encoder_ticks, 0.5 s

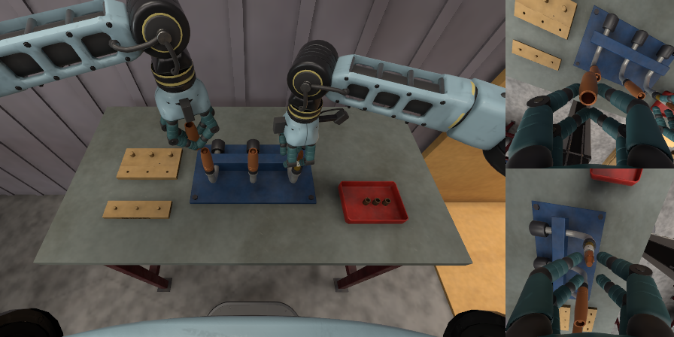R joints 82 33 -86 102 -96 91 60, 453 -91 183, 0 0 -100, -99 -15 0, 18, tips 18 -17 131, 19 17 131, -19 17 131, -19 -17 131. L joints 97 40 -89 108 -83 93 1, 438 117 264, 0 0 -100, 38 -92 0, 16, tips 19 15 130, 19 -17 131, -19 -5 127, -19 5 127. Torso joints 796. Base. Head 0 57. Camera 125 1 633, 55 0 -84, 0 -100 0
2984,2429,1068,3210,951,3084,2728,18,18,-17,131,19,17,131,-19,17,131,-19,-17,131,3154,2499,1033,3275,1104,3109,2059,16,19,15,130,19,-17,131,-19,-5,127,-19,5,127,796,0,0,2048,2050,2693

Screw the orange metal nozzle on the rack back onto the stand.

3000,2480,1046,3274,961,3069,1876,18,18,-17,131,19,17,131,-19,17,131,-19,-18,131,3154,2499,1033,3276,1103,3108,2060,1,18,-15,114,18,29,95,-19,26,102,-19,-26,102,797,0,0,2048,2050,2693
